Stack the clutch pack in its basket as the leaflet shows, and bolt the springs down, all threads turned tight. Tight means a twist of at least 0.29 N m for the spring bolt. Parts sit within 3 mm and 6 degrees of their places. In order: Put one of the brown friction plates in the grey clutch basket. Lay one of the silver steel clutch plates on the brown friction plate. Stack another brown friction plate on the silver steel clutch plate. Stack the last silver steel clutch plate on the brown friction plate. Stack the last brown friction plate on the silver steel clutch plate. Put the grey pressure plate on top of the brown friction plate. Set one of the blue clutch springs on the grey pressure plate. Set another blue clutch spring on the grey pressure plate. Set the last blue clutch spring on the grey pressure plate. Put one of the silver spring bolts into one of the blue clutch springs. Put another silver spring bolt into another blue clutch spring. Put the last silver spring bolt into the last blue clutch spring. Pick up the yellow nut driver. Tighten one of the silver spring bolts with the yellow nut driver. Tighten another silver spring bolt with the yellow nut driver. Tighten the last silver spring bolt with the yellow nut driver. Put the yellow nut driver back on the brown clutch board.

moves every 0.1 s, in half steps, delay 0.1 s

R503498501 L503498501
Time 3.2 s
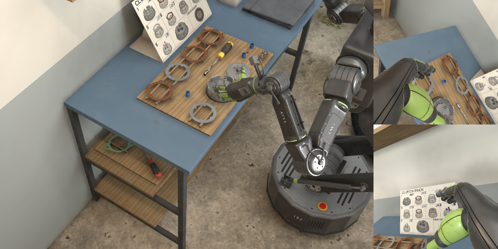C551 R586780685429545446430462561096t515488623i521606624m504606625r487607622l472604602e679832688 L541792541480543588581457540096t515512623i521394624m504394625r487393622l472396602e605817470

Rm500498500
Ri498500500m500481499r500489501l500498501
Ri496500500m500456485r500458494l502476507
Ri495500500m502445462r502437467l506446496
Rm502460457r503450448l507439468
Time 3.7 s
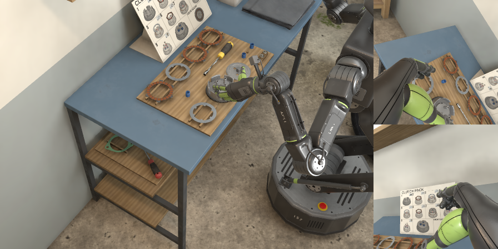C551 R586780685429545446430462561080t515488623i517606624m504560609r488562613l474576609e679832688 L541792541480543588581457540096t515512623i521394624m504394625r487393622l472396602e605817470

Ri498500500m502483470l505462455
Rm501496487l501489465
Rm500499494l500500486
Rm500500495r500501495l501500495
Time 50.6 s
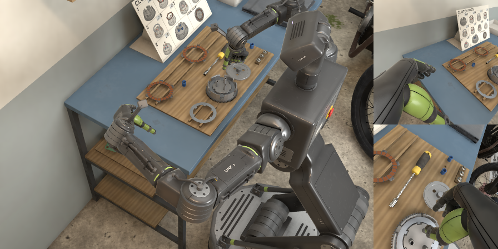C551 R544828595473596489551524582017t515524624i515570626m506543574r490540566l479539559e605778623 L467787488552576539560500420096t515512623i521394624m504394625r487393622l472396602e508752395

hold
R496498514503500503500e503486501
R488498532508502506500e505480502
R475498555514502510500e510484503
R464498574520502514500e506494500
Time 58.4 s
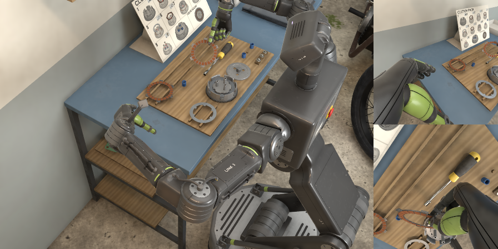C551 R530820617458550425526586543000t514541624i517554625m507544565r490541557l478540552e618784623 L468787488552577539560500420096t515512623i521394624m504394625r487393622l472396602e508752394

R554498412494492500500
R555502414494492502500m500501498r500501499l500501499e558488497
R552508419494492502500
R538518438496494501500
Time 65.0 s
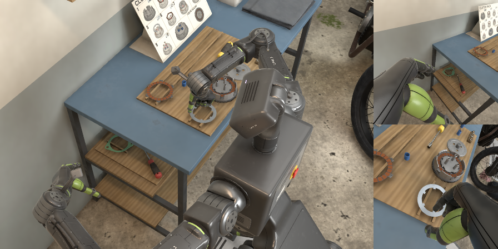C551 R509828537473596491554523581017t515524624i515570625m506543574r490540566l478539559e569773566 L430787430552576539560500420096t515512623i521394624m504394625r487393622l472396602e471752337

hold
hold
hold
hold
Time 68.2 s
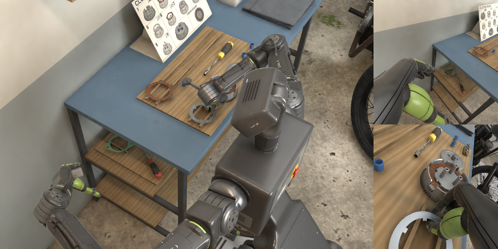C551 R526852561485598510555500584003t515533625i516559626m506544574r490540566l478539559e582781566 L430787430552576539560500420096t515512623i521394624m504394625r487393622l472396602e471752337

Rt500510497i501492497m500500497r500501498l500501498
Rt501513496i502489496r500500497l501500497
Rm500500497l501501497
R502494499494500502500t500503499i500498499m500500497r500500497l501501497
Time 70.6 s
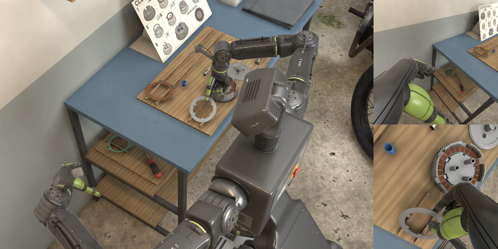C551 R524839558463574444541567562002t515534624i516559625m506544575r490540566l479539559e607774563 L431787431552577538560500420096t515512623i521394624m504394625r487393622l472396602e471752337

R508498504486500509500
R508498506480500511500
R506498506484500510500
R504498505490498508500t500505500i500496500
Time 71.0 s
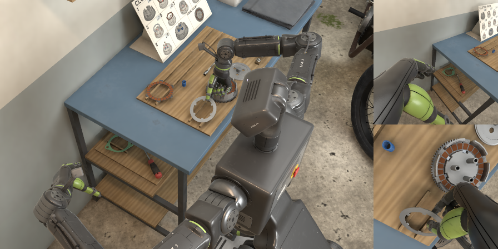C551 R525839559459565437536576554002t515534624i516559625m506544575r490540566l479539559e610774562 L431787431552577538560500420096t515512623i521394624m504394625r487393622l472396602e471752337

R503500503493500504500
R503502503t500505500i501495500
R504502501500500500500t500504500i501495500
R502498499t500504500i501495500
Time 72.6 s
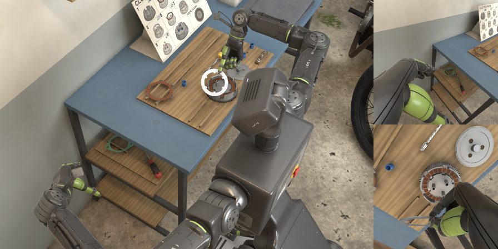C551 R539820583455547424524588541000t514542623i518552625m507544565r490541558l479541553e614772560 L431787431552577538560500420096t515512623i521394624m504394625r487393622l472396602e471752337

R538518563499498503500e482500510
R524526540e486502507
R512528517500500500500t506521491m500501499r499501499l500501499e492506503
R503522503e496504501
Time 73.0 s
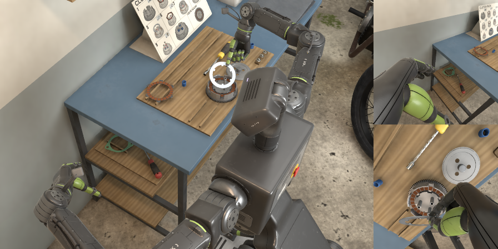C551 R545825593455546423522589540000t514542623i518552625m506544563r490541556l478541551e611772561 L431787431552577538560500420096t515512623i521394624m504394625r487393622l472396602e471752337

R501512497e500502500
R501502497r500502500e500500500
Re501498502
hold
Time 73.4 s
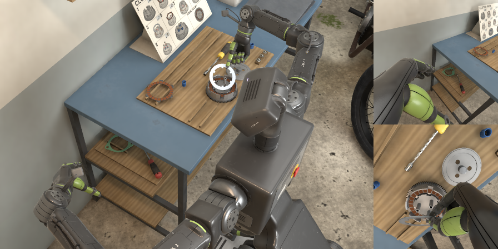C551 R545827593455546423522589540000t514542624i518552625m506545563r490543556l478542551e611772561 L431787431552577538560500420096t515512623i521394624m504394625r487393622l472396602e471752337

hold
R502494499498502494500
R502492499496506489500
R499488498494512481500
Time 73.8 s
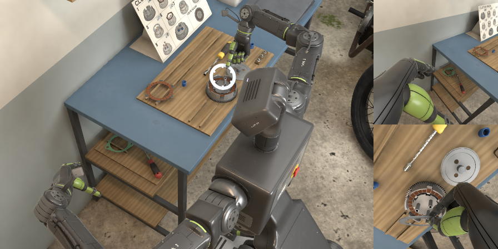C551 R545826593455547424525588539000t514542624i518552625m506545563r490543556l478542551e610772562 L431787431552577538560500420096t515512623i521394624m504394625r487393622l472396602e471752337

R499486496492516475500
R499492496492518471500t507521491
R501502496492518471500
R501506496492514477500
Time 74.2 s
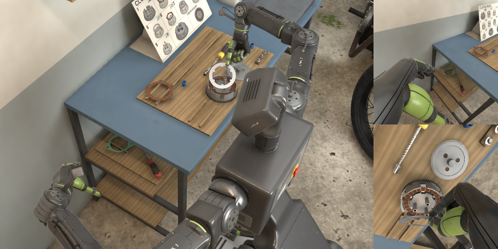C551 R545825592456551427549583528000t515542624i518552625m506545563r490543556l478542551e605772563 L431787431552577538560500420096t515512623i521394624m504394625r487393622l472396602e471752337

R501504497495510485500
R500502500497504492500
hold
R501498497
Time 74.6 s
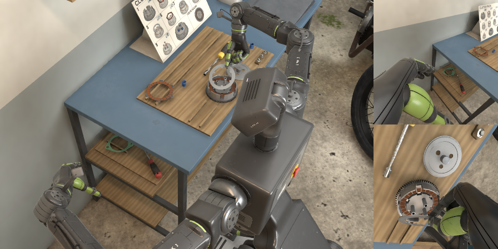C551 R545826592456552427556580524000t515542624i518552625m506545563r490543556l478542551e602772564 L431787431552577538560500420096t515512623i521394624m504394625r487393622l472396602e471752337

R501498497500500500500
hold
R502500499494500500500
R502502499485500501500
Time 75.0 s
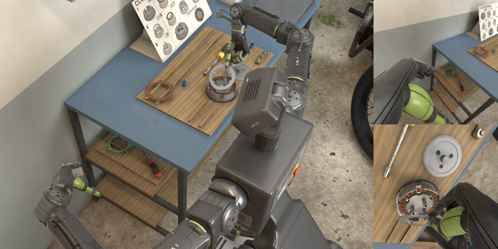C551 R545826592456552427556580523000t515542624i518552625m506545563r490543556l478542551e602772564 L431787431552577538560500420096t515512623i521394624m504394625r487393622l472396602e471752337

R504508501476500498500
R504514501470500498500t508522491i503481491
R503520501472500499500
R502526499479500501500
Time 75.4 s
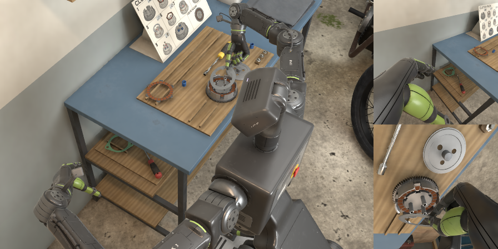C551 R545828592456538418556582508000t516542624i517552625m506545563r490543556l478542551e594775566 L431787431552577538560500420096t515512623i521394624m504394625r487393622l472396602e471752337

R504526499488500502500
R504526499
R502522499506500498500
R502520499514500493500t505522490
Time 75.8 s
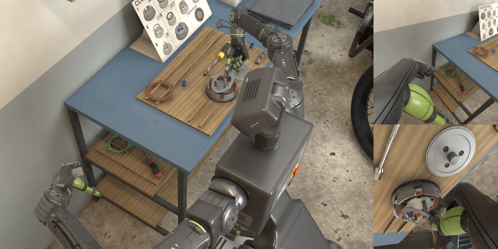C551 R546835593456533416556583503000t517542624i517552625m506545563r490543556l478542551e587780566 L431787431552577538560500420096t515512623i521394624m504394625r487393622l472396602e471752337

R503516501525500487500
R503514503530500483500
R503510501530500483500
R502506499525500485500t505516493i503485493
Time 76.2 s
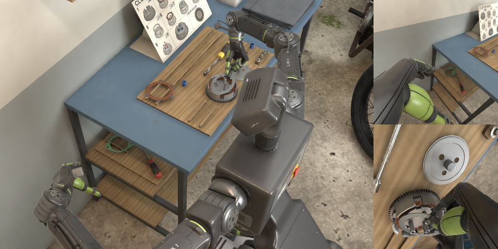C551 R546839593461550423564575517000t516542624i516553625m506545563r490543556l478542551e592778566 L431787431552577538560500420096t515512623i521394624m504394625r487393622l472396602e471752337

R499502498520500489500t502505498i501494498e515484499
R499498498516502492500t501498501i500500499
R503496503516500490500t501496501i499502500
R507494508516500490500t501494500i499504499m500500501
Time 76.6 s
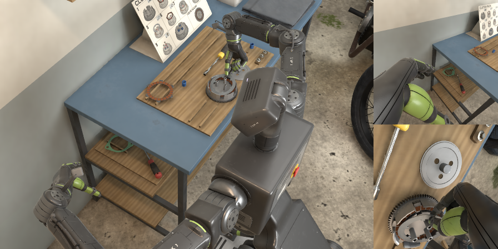C551 R546840594466565432570565528000t515540624i516556625m506545563r490543556l478542551e597774565 L431787431552577538560500420096t515512623i521394624m504394625r487393622l472396602e471752337

R508486510520500489500t501483499i499515499m500501504r500500503l500499501
R510476509523500488500t500481499i499517499m500500505r500498506l501498505
R505466502527498486500t499489500i499512500m500499504r500496505l500498504
R501462496530496490500i499502501m500497505r500498505l501499506
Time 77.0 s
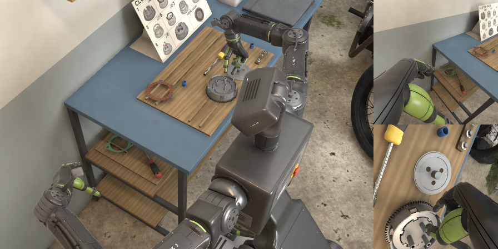C551 R548837597473579444576553538020t515523624i515572625m506545568r490541561l478540555e600772565 L431787431552577538560500420096t515512623i521394624m504394625r487393622l472396602e471752337

R497466492531490498500t500502501i500498501m500499506r500499504
R499476490531486504500l501499504
R498482488532482508500m500500502r500500502l500500502
R499484490531482510500i500499500m500500501l500500501
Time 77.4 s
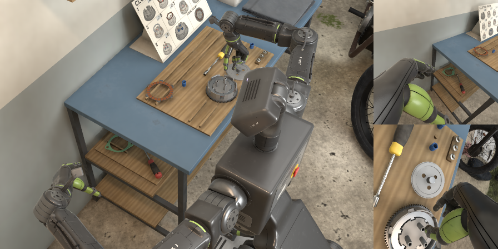C551 R548832596477589460572543554017t515524625i515570626m506543573r490540565l479539559e605771563 L431787431552577538560500420096t515512623i521394624m504394625r487393622l472396602e471752337

R499484490531482510500m500500501
R501486489530482509500
R501486489530482509500
R499488490528484507500
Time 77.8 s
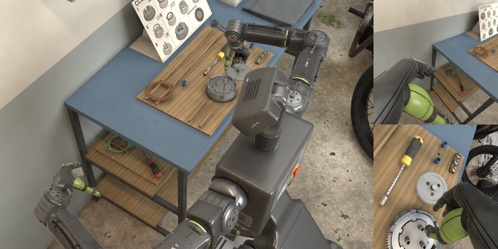C551 R547829594474595481559531574017t515525625i515570626m507543574r490540566l479539559e617771559 L431787431552577538560500420096t515512623i521394624m504394625r487393622l472396602e471752337

R499490492521488506500
R501494496512492504500
R499496498
hold
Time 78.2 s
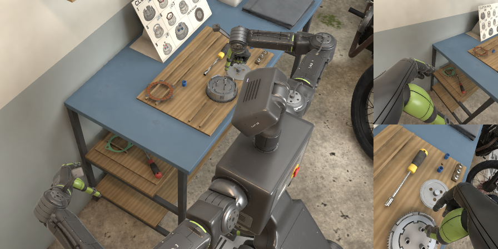C551 R547828594472595489553525581017t515525625i515570626m507543574r490540566l479539559e620771557 L431787431552577538560500420096t515512623i521394624m504394625r487393622l472396602e471752337

hold
hold
R487498498502500499500
R466498495504500499500
R438498492505500496500
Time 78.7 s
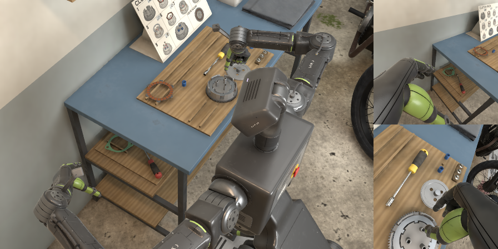C551 R545828594473596490553524581017t515525625i515570626m507543574r490540566l479539559e617771559 L431787431551577538560500420096t515512623i521394624m504394625r487393622l472396602e471752337

R416498491507500496500
R403500489509500495500e402494534 Le500502500
R401500488511500494500e393492528
R401496488511500494500e393496520
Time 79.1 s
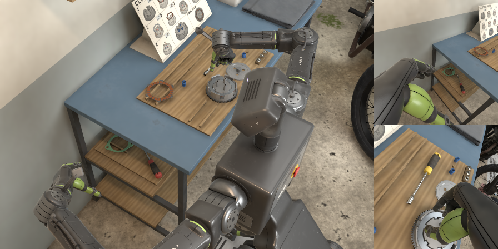C551 R526828592476597495554517582017t515525625i515570626m507543574r490540566l479539559e597770566 L431787431551577538560500420096t515512623i521394624m504394625r487393622l472396602e471752337

R402498487509500495500e394498511
R405504488509500495500e391500503
R408512489509500495500e395504496
R411528488509500495500e396514487
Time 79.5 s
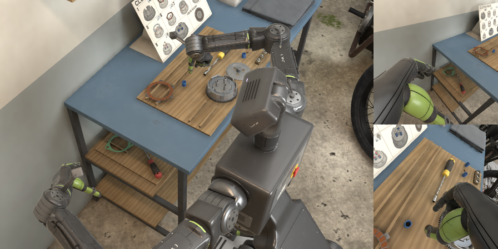C551 R508829590480598501555510583017t515525625i515570626m507543574r490540566l479539559e579770567 L430787431552577538560500420096t515512623i521394624m504394625r487393622l472396602e471752337

R418540488509500495500e401520481
R429548490509500497500e412524477
R438548492508500497500
R456536494506500498500
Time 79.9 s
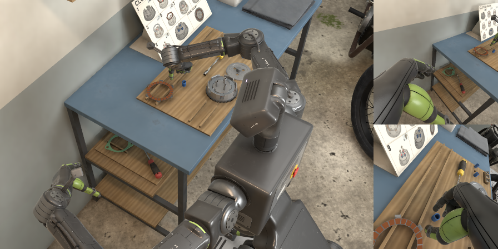C551 R488838588485599508555502584017t515525625i515570626m507543574r490540566l479539559e554775562 L430787431552577538560500420096t515512623i521394624m504394625r487393622l472396602e471753337

R473522496
R489510499
hold
hold
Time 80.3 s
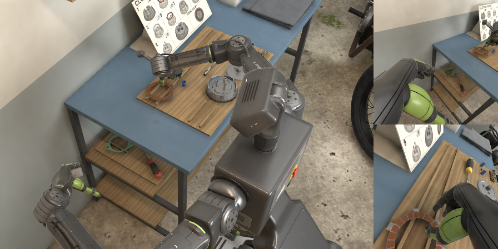C551 R482843588486599510555500584017t515525625i515570626m507543574r490540566l479539559e549777560 L430787430552577539560500420096t515512623i521394624m504394625r487393622l472396602e471753337

hold
R503510508
R503524516
R505534515
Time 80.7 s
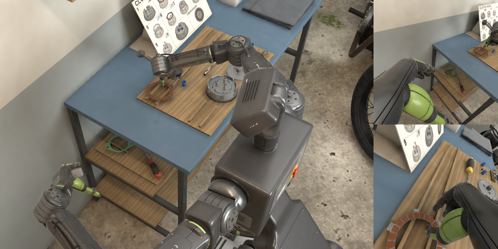C551 R482845589486598510555500584017t515525625i515570626m507543574r490540566l479539559e549778560 L430787430552576539560500420096t515512623i521394624m504394625r487393622l472396602e471753337

R505536513t500506500i500494500
R503526508
R503516501t500506500i500494500
R502506499t500505500i501494500
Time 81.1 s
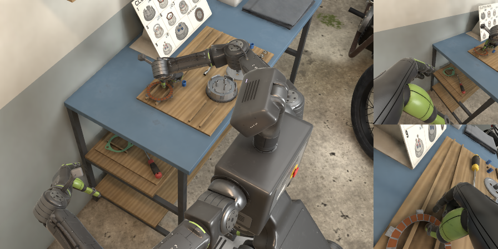C551 R483852591486599510555500584009t515529625i515565626m507543574r490540566l479539559e548782559 L430787431552577539560500420096t515512623i521394624m504394625r487393622l472396602e471753337

Rt500505500i501494500
Rt500506500i501494500
Rt500503499i500497499
Rt500509498i500493498m500500499r500500499l500500499
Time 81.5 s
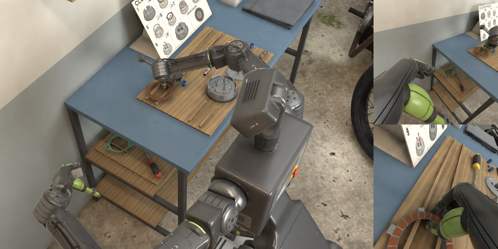C551 R482852591485598510555500584003t515533625i516559626m506543574r490540566l479539559e548782559 L430787430552576539560500420096t515512623i521394624m504394625r487393622l472396602e471753337

R505502502t501513496i502489496m500500497r500500497l500500497
Rt501513496i502489497l501500497
Rm500500497r500500497
R502494499494500502500i501494498m500500497r500500497l501501498
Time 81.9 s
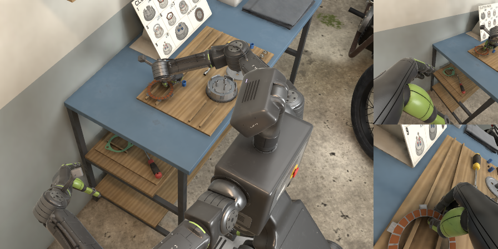C551 R483852591486598510555500584000t516540623i517552624m507543571r490540563l479539557e548782559 L430787431552577539560500420096t515512623i521394624m504394625r487393622l472396602e471753337

R500490500489498504500t500504499i500497499m500500497l500500498
R500484500480498509500t500501500i500499500m500500497r500500497l500500498
R500478500472498512500i499500500m500500497r500501498l500501498e518484511
R500476500468496511500i500499500m500501499l500501499
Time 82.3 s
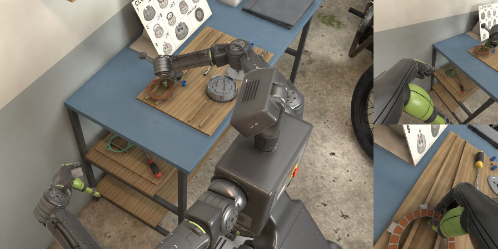C551 R482850590481598498554512583000t515540624i517552625m507544568r490540560l479540554e552780561 L430787431552576539560500420096t515512623i521394624m504394625r487393622l472396602e471753337

R500476500466496512500r500501500
R502478499464496512500m500500501l500500501
R499478498467496514500r500500501
R499480498467498514500t500501500i500501500m500500502r500500502l500500502
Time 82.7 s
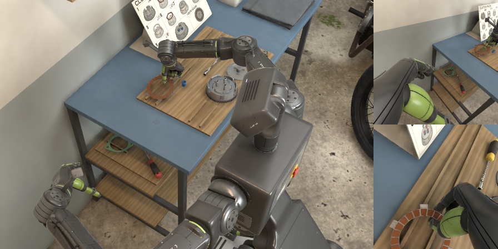C551 R481845589473592473549537579000t515540624i517552625m507544567r490541560l478541554e556779562 L430787431552576539560500420096t515512623i521394624m504394625r487393622l472396602e471753337

R499480498467498514500t500497500i500504500m500501503r500499503l501499504
R499480498468496511500t500495501i499506501m500501504r500498504l500499504
R499480498472496510500i499506501m500500502l500499503
R499486498479498507500m500500502r500500502
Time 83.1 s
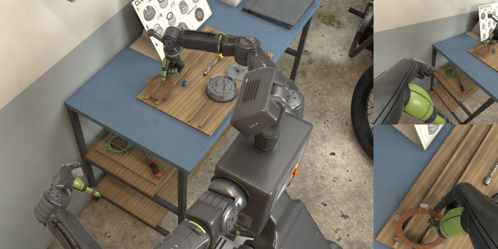C551 R480841588466580451543559568000t515536624i516557625m507545571r490539564l479539558e556780562 L430787431552577539560500420096t515512623i521394624m504394625r487393622l472396602e471753337

R502492499487498505500i500501500m500500502l501500501
R502496499492500503500r500501501
Rm500499501r500501501
Rm500499501
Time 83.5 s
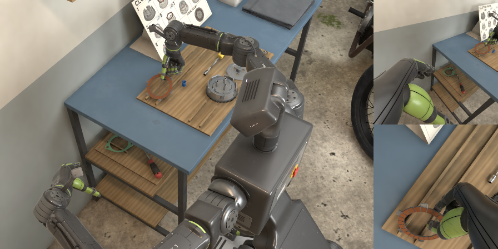C551 R480839588463574444541567562002t515535625i516559626m507545573r490540565l479539559e555780562 L430787431552577538560500420096t515512623i521394624m504394625r487393622l472396602e471753337

hold
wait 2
R504496501497500503500
R505496502494498506500
R509496508486498509500
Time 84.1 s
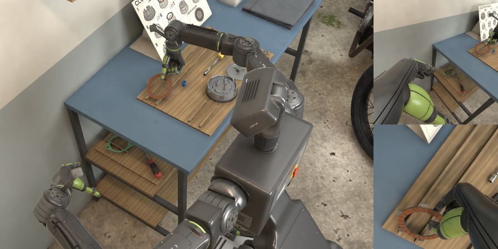C551 R480839588462573442540569561002t515535625i516559626m507544574r491540566l479539559e556780562 L430787431552577539560500420096t515512623i521394624m504394625r487393622l472396602e471753337

R510496509481500513500
R509496508485500512500
R506498506490500508500t500506500i501494500
R505500502
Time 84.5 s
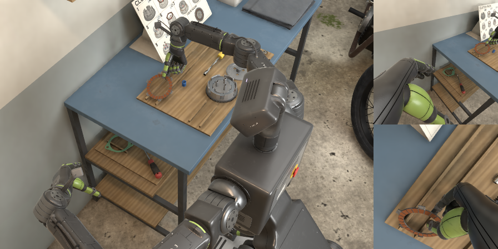C551 R481838589457563435534577553002t515535625i516559626m507544574r491540566l479539559e556782562 L430787431552577538560500420096t515512623i521394624m504394625r487393622l472396602e471753337

R503502501498500501500t500506500i501493500
R503500501t500503499i500496499
R502496499t500506497i501492497m500500499r500500499l500500499
R501484496497500503500t501511496i502489496m500500497r500500497l500500497
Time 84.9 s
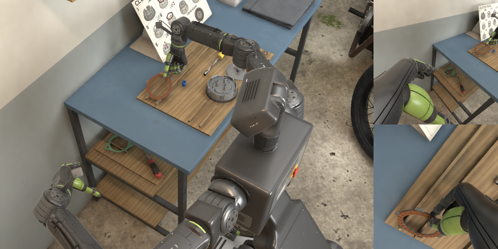C551 R482839590457562434534578552000t515539625i516554626m507544574r491540565l479539559e556782562 L430787431552577539560500420096t515512623i521394624m504394625r487393622l472396602e471753337

R497466491495500504500t501513495i502488495
R496442482491500505500t501512496m500500497r499500497
R500426477490500508500m500500497r499500497l501500498e517470511
R526436483490500508500m500500497l501501498
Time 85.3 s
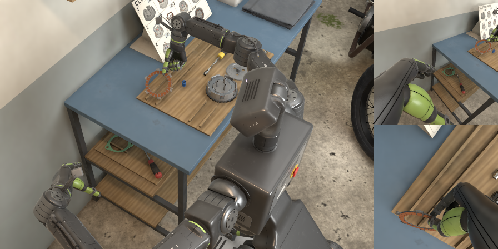C551 R480830587455557431531582548000t515540624i517553625m507544570r490540562l479539556e557780563 L430787431552577538560500420096t515512623i521394624m504394625r487393622l472396602e471753337

R557454493491500505500i502490496m500500497r500500497l500501498
R584474505493502504500
R599486511495502504500t502512496m500500497r500501497l500500498
R606490512497502503500
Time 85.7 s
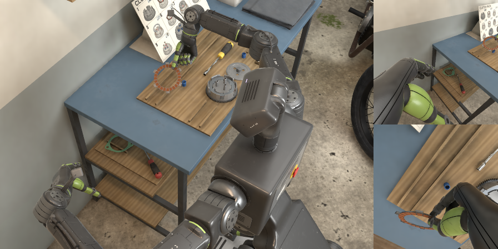C551 R496821586452552429528586543000t515540624i517553625m507544566r490540559l478540554e577777567 L431787431552576539560500420096t515512623i521394624m504394625r487393622l472396602e471753337

R606492512496502501500m500500497r500501498l500501498
R603492511496502501500
R603494511496502501500
R603494511497500503500m500501499r500501499l500501499
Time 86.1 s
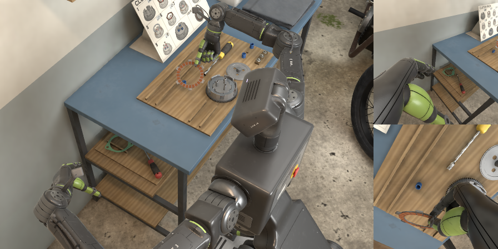C551 R519820589449549429528587541000t515540624i517553625m507544564r490541557l478541552e597776565 L431787431552577538560500420096t515512623i521394624m504394625r487393622l472396602e471753337

R603498511497500503500
R603502511496502501500
R599506511496502501500
R574518506
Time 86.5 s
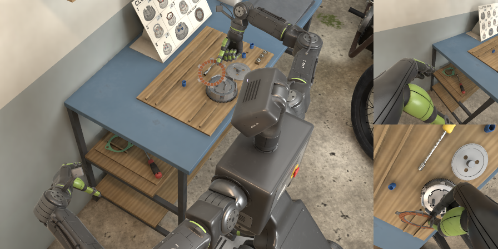C551 R538820591448547429527588539000t515540624i517553625m507545563r490542556l478542551e609774562 L431787431552577538560500420096t515512623i521394624m504394625r487393622l472396602e471753337

R546528503498500501500
R520528502
R506522500
R499512498
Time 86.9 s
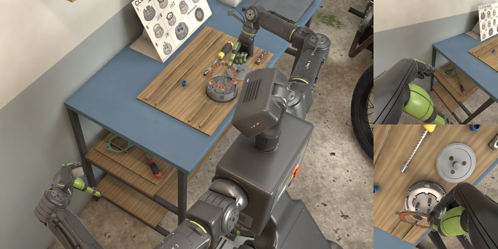C551 R547826592447546428527589537000t515540624i517553625m507545563r490542556l478542551e616774559 L431787431552577538560500420096t515512623i521394624m504394625r487393622l472396602e471753337

hold
hold
hold
hold
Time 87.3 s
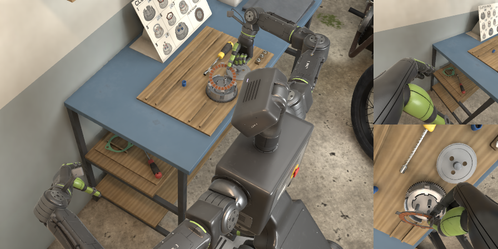C551 R547827592447546429527589538000t515540624i517553625m507545563r490542556l478542551e616774559 L431787431552577538560500420096t515512623i521394624m504394625r487393622l472396602e471753337

hold
R499496498t503512496r500501500
hold
R499498498
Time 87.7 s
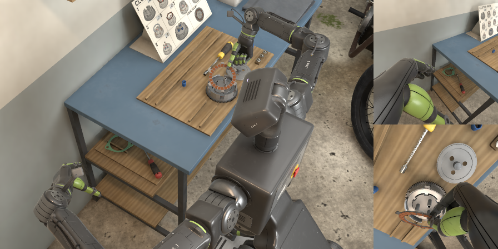C551 R546827592447546429527589538000t515540624i517553625m507545563r490543556l478542551e616774559 L431787431552577538560500420096t515512623i521394624m504394625r487393622l472396602e471753337

hold
hold
R499500498498504494500
R499502498496506489500
R499508498494506483500
